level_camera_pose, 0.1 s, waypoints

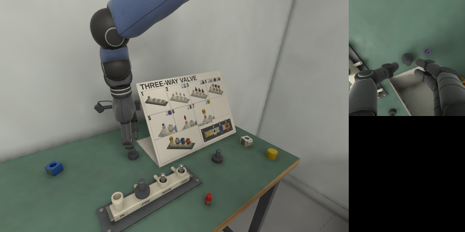R -146 359 515, 4 100 9, -15 -8 99, 39, tips 0 -32 177, 15 30 178, -15 30 178. Base. Camera 439, 1 45 89, 100 -2 0
R464590379504600509485492599039t500500500i500500500m500500500 B500500500

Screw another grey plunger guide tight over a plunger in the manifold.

R464592379504600509486492599032t500504500i500496500m500496500
